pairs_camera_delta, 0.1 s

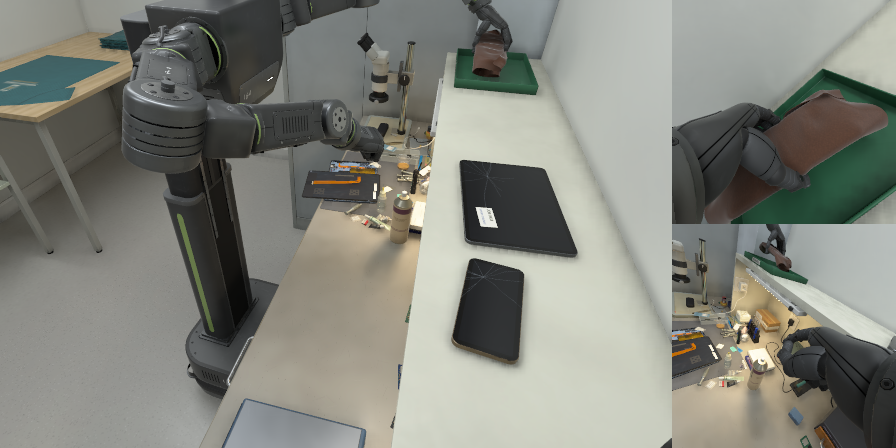R 59 -147 898, -1 47 88, 91 -36 21, 0, tips 28 65 79, 24 92 102, 5 34 53, -8 32 49, -18 31 46. L 438 -493 1165, -4 84 55, -94 -21 26, 64, tips 15 1 104, 18 -79 104, 3 -72 105, -11 -73 102, -23 -84 88. Base. Camera 1525, 1 -78 -62

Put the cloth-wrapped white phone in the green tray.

R: position x=+0 y=+0 z=+0 rotation rx=+0.0 ry=-0.1 rz=-0.1 thumb thumb_x=+0 thumb_y=+0 thumb_z=+0 index index_x=+0 index_y=+0 index_z=+0 middle middle_x=+0 middle_y=+0 middle_z=+1 ring ring_x=+0 ring_y=+0 ring_z=+0 little little_x=+0 little_y=+0 little_z=+0 | L: position x=+0 y=+20 z=+15 rotation rx=+0.4 ry=+0.3 rz=-0.2 grip=-15 thumb thumb_x=-1 thumb_y=-17 thumb_z=+1 index index_x=+0 index_y=+14 index_z=+0 middle middle_x=+0 middle_y=+3 middle_z=-1 ring ring_x=+0 ring_y=+1 ring_z=+0 little little_x=+0 little_y=+0 little_z=+0 | base forward=+0 left=+0 turn_left=+0.0
